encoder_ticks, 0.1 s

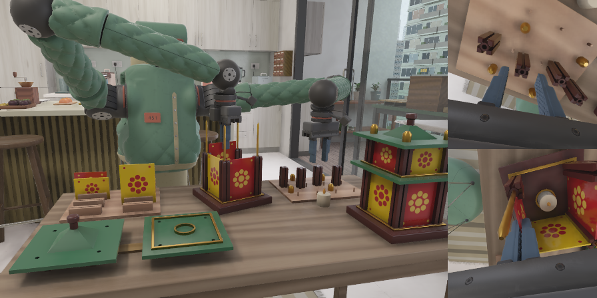R joints 120 13 -107 112 -66 71 -14, 582 149 916, 0 0 -100, 97 24 0, 2. L joints 123 78 -119 122 97 -89 -129, 607 460 861, 0 0 -100, 15 -99 0, 39. Torso joints 460. Camera 1490 -108 1115, -94 26 -22, 27 96 1
3414,2200,827,3322,1299,2858,1891,2,3442,2932,695,3434,3147,1038,583,39,460

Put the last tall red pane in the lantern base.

3400,2197,815,3330,1277,2842,1902,0,3442,2932,695,3435,3146,1037,583,39,460
